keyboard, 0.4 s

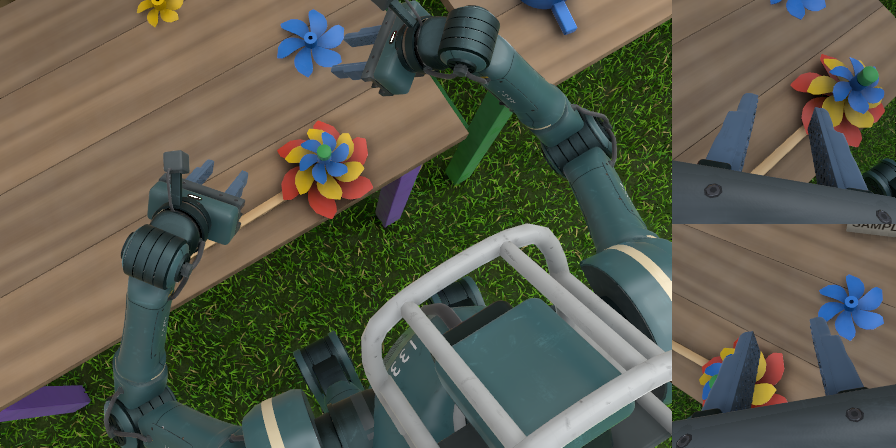R 18 895 436, -66 71 25, 35 0 94, 40. L -154 932 274, 24 70 67, 94 -1 -33, 40. Base. Camera 1119, 0 98 22, 100 0 0

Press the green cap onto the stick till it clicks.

esc
